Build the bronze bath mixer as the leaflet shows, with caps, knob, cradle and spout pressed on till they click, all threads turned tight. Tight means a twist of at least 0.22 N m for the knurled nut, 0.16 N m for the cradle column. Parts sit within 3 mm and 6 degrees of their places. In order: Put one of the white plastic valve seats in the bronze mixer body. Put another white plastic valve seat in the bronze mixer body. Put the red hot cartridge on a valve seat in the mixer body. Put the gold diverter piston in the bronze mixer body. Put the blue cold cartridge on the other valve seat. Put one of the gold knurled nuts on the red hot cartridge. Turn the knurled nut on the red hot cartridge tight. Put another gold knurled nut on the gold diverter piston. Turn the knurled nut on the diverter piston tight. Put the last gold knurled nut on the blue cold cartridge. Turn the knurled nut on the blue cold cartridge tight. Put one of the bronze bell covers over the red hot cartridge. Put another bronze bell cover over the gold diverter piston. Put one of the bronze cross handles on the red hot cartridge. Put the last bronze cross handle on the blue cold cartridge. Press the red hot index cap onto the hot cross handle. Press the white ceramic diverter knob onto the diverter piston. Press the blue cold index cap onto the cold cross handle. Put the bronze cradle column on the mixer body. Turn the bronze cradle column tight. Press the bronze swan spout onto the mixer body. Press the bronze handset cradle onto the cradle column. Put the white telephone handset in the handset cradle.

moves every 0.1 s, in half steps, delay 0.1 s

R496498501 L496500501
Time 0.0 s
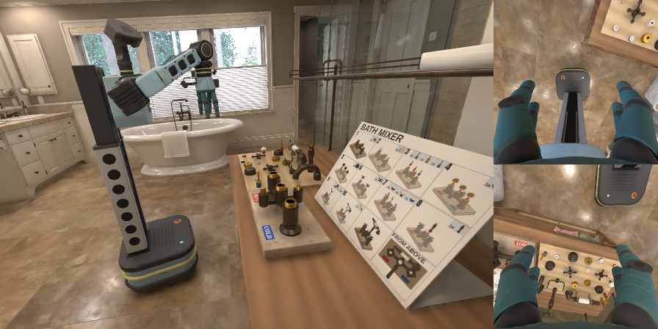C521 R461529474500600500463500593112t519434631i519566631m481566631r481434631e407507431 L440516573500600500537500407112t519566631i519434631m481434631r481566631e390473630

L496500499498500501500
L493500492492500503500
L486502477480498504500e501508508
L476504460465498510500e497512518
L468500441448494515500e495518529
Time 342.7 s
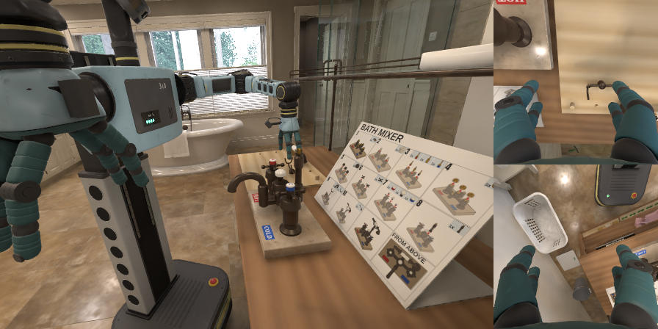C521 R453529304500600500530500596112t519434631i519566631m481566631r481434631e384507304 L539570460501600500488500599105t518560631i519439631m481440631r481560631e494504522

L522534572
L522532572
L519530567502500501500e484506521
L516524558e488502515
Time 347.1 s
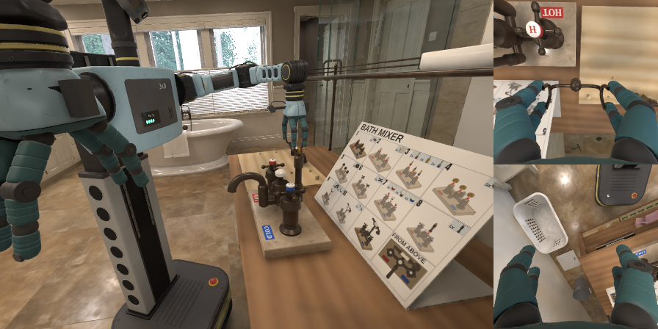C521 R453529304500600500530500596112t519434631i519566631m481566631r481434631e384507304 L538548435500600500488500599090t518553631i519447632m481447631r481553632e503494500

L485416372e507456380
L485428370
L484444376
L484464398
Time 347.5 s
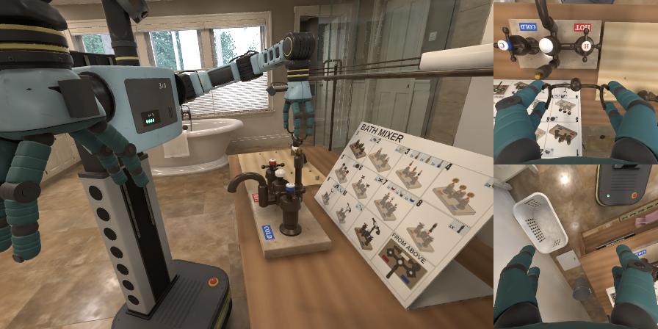C521 R453529304500600500530500596112t519434631i519566631m481566631r481434631e384507304 L536534412499600501488499599090t518553631i519447632m481447631r481553632e503488478

L486480430
L493492465
hold
hold
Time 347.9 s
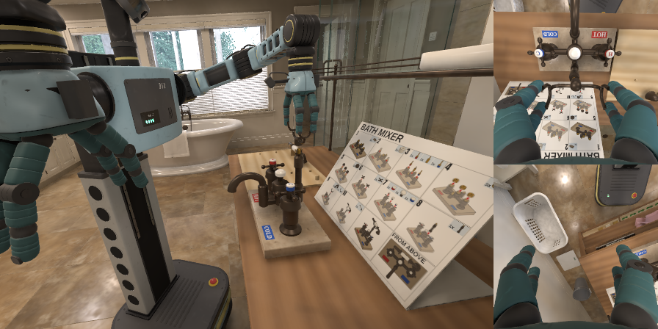C521 R453529304500600500530500596112t519434631i519566631m481566631r481434631e384507304 L534531399500600500488500599090t518553631i519447632m481447631r481553632e502487468

hold
hold
L498500501
hold
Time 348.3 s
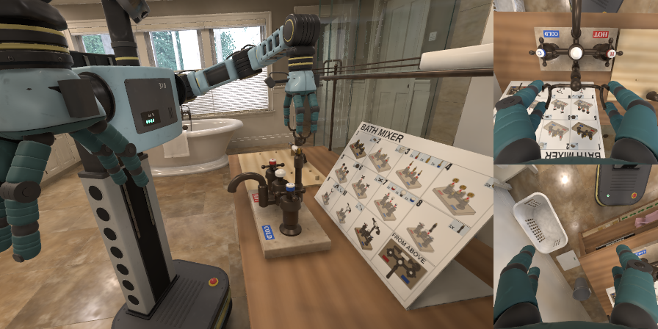C521 R453529304500600500530500596112t519434631i519566631m481566631r481434631e384507304 L534531399500600500488500599090t518553631i519447632m481447631r481553632e502487468

hold
hold
hold
L499498504
hold
L498498506
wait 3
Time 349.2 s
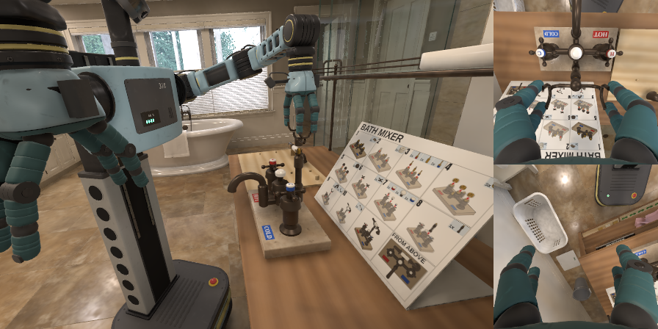C521 R453529304500600500530500596112t519434631i519566631m481566631r481434631e384507304 L534531400500600500488500599090t518553631i519447632m481447631r481553632e502487469

L498504501
L498512501499500498500
L498518501
L499520504
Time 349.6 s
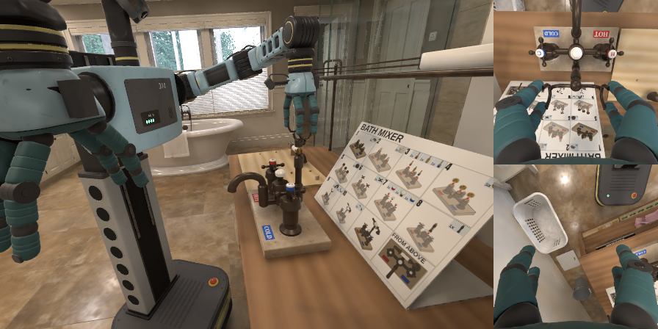C521 R453529304500600500530500596112t519434631i519566631m481566631r481434631e384507304 L534533399501600500488501599090t518553631i519447632m481447631r481553632e502488469

L499522504
L499520504
L499514502
hold
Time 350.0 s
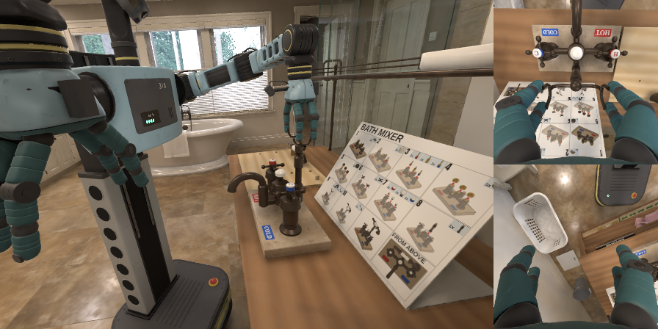C521 R453529304500600500530500596112t519434631i519566631m481566631r481434631e384507304 L534536400501600500488501599090t518553631i519447632m481447631r481553632e502490470

hold
L497500503
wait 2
L499502504t500478501i500532499m500531499r500468499
L499508504t500464497i500552491m500551491r500448491
L499514504t500457494i500562484m500562484r500438484
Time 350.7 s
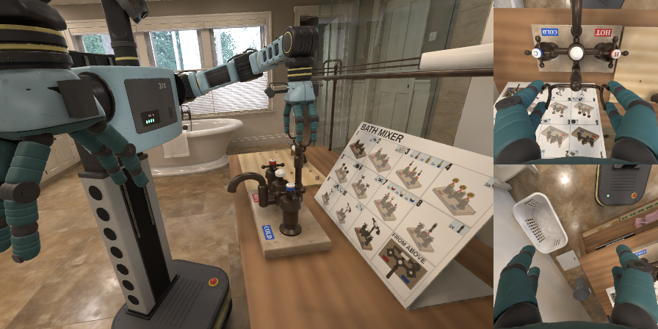C521 R453529304500600500530500596112t519434631i519566631m481566631r481434631e384507304 L534537400501600499488501599089t518552631i519447632m481447631r481553632e503490470

L499518502t500457494i500563483m500562484r500438484
L499522502t500458495i500562484r500439485
L499526502t500461496i500560486m500560486r500442487
Lt500463497i500557488m500557488r500444489
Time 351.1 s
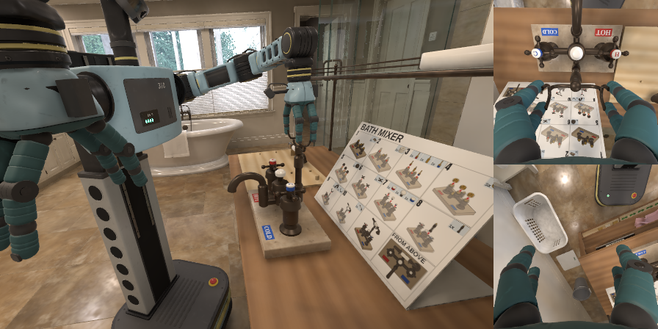C521 R453528304500600500530500596112t519434631i519566631m481566631r481434631e384506304 L534537400501600499488501599088t518552631i519447632m481447631r481552632e503490470

Lt500464497i500556489m500556489r500446489
Lt500465497i500555490m500555490r500447490
Li500554490m500554490
Lt500466498r500448491
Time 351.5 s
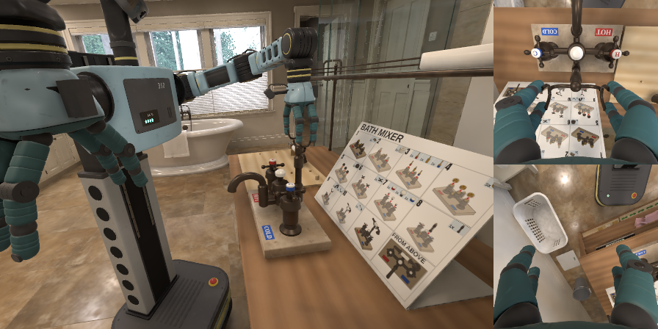C521 R453529304500600500530500596112t519434631i519566631m481566631r481434631e384506304 L534537400501600499488501599089t518552631i519447632m481447631r481552632e503491470

Li500553491m500553491r500449491
L499516502t500467498i500552491m500552491r500450492
L499508502i500551492m500552492
L499500502m500551492e499492498
L499494502
L498492501
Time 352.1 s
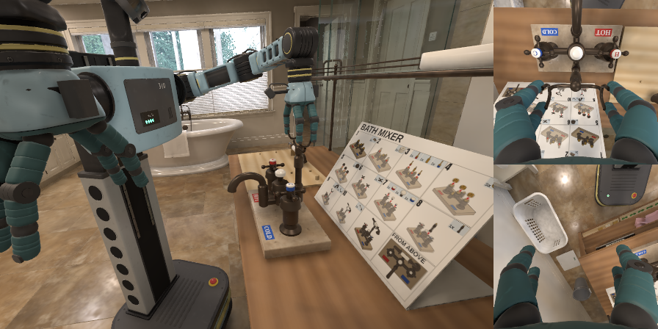C521 R453529304500600500530500596112t519434631i519566631m481566631r481434631e384506304 L534537400501600500488500599089t518552631i519447632m481447631r481552632e502490470

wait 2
Lt500475500i500540497m500540497r500461497
Lt500492501i500514501m500514501r500487501
Lt500501500i500499500m500499500r500501500
Lt500503500i500497500m500497500r500503500
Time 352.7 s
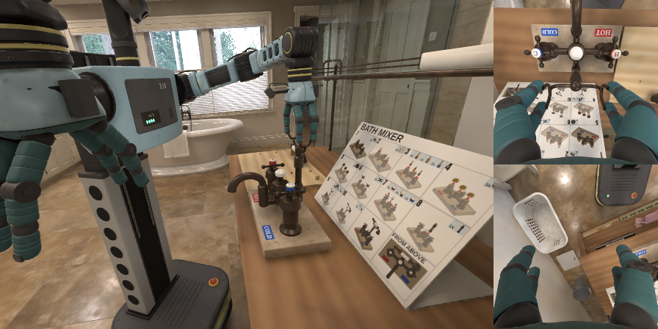C521 R453529304500600500529500596112t519434631i519566631m481566631r481434631e384507304 L534537400501600500488501599090t518553631i519447631m481447631r481553632e502489470

Lt500504500i500495500m500495500r500504500
Lt500507500i500492500m500492500r500507500
L499500504i500494500m500495500
Lt500503500i500498500m500498500r500503500
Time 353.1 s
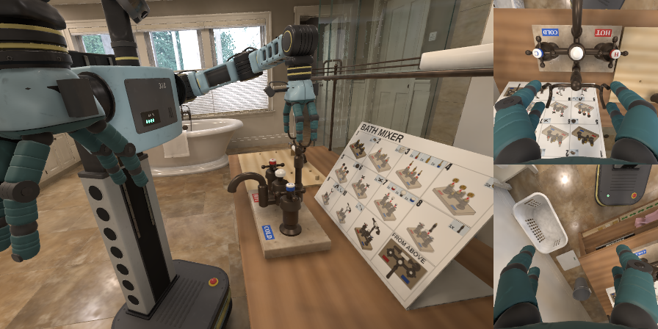C521 R453529304500600500530500596112t519434631i519566631m481566631r481434631e384507304 L534536399501600499488501599103t518559631i519440631m481440631r481559631e502489470

L499498504
L499484504
L497468510
L496464538
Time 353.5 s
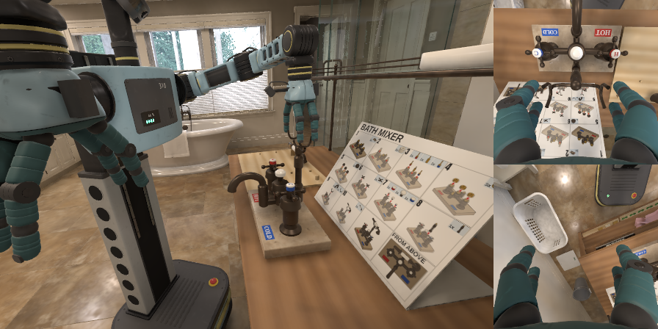C521 R453529304500600500530500596112t519434631i519566631m481566631r481434631e384507304 L534535400501600499488501599105t518561631i519440631m481440631r481561631e502488470

L494468575500496500500t500498501r500499500
L494482606500488500500t500491502i500512502m500512502r500488502
L494492623499478502500t500495501i500504500m500504500r500496500e501496612
L497504626499470502500t500496499m500503499r500497499e492498616
